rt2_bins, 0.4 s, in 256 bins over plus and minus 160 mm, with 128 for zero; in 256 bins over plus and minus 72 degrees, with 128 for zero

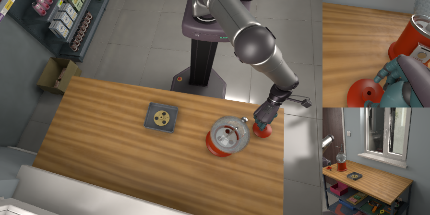R 443 364 62, 20 27 -94, 80 -59 0, 23, tips 15 20 124, 15 73 126, 6 43 74, -10 40 66, -21 39 60. Base. Camera 735 27 939, -31 -20 -93, -23 96 -14

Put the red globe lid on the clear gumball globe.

0 131 129 116 128 128 128 194 128 128 128 128 128 128 128 128 128 128 128 128 128 128 128 128 128 128
